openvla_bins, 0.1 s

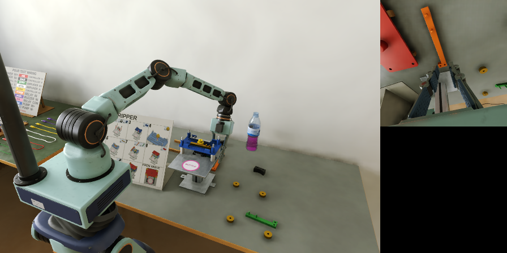R 123 146 1203, -16 98 14, 91 20 -36, 28. Base. Camera 743, 0 -89 -46

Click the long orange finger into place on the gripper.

128 132 129 128 128 128 52 128 128 128
